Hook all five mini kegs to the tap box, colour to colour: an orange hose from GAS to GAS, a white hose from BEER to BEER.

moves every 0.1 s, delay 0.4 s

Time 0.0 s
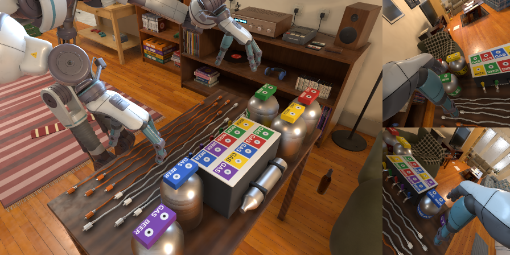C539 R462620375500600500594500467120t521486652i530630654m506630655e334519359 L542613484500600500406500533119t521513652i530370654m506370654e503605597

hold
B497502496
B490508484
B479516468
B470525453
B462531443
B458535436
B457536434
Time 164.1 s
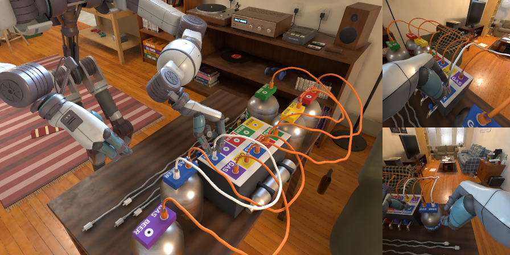C539 R454616371544584532560500420009t521537653i523579655m509554593e301566399 L517646400517584449406499467000t521457652i524428654m509444578e498598532

hold
hold
L501501500
L502503500
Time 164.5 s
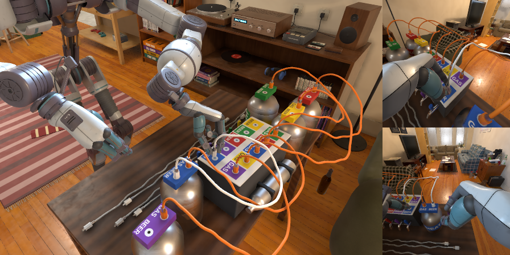C539 R454616371544584532560500420009t521537653i523579655m509554593e301566399 L516646401517584449406499467000t521457652i524428654m509444578e498598532

L503505500
L503505500
L502504500
L500504500
R500500500 L500506500
L500507500
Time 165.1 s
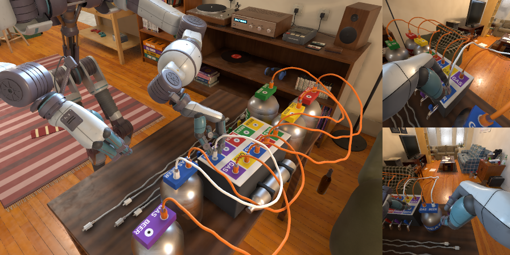C539 R454616371544584532560500420009t521537653i523579655m509554593e301566399 L517648401517584449406499467000t521457652i524428654m509444578e498599532

hold
L501506499
hold
hold
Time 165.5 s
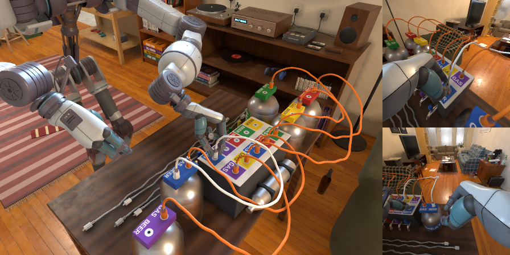C539 R454616372544584532560500420009t521537653i523579655m509554593e301566399 L517648401517584448406499467000t522457652i525428654m509444578e498599532

hold
L501508499
L501511499501500501500
L501514499
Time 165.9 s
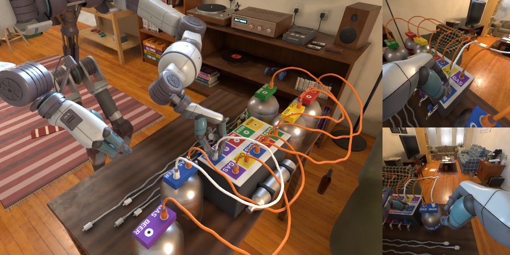C539 R454616372544584532560500420009t521537653i523579655m509554593e301566399 L517649401517584448406499467000t523457652i525428654m509444578e498599532

L501515499
L500516498t503464483i507536481
L500517498
L501515498
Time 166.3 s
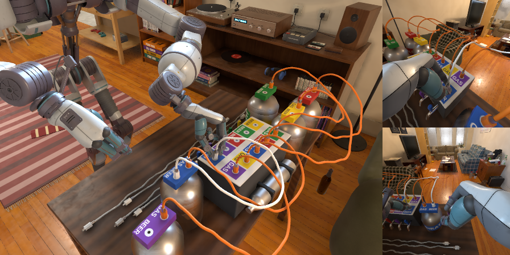C539 R454615372544584532560500420009t521537653i523579655m509554593e301566399 L518649401517584449406499467000t524456652i525428654m509444578e498600532

L501517498
hold
hold
hold
